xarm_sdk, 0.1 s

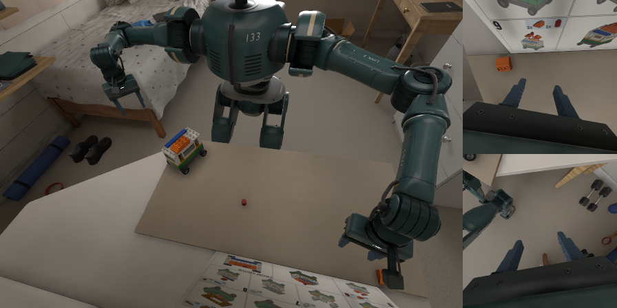R 259 -390 131, 0 0 -100, 77 -63 0, 69. L 537 434 85, 0 -1 -100, -17 -99 1, 56. Base. Camera 744 225 653, -56 -25 -79, -32 95 -7
right.set_servo_cartesian([259.2, -390.5, 130.8, 179.9, -0.1, 50.7])
right.set_gripper_position(532)
left.set_servo_cartesian([537.2, 434.1, 84.8, 179.5, -0.4, -9.5])
left.set_gripper_position(430)
base.move(0.0, 0.0, 0.0)

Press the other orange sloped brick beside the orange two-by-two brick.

right.set_servo_cartesian([259.4, -390.5, 130.9, 179.9, -0.1, 50.7])
left.set_servo_cartesian([547.6, 473.8, 77.8, 180.0, -0.4, 0.4])
base.move(-0.2, 0.1, 0.0)
